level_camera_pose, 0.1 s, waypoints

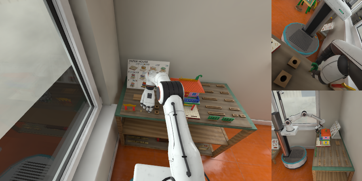R 112 812 600, -6 100 7, -12 6 -99, 0, tips 20 55 176, 24 83 177, 8 63 89, -14 61 80, -31 60 72. Base. Camera 1615, 0 70 72, 100 0 0
R528703400494600507488506401000t500500500i500500500m500500500r500500500l500500500 B500500500

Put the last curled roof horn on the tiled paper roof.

R529697401494600506487505401000t501508497i500492497m500500501
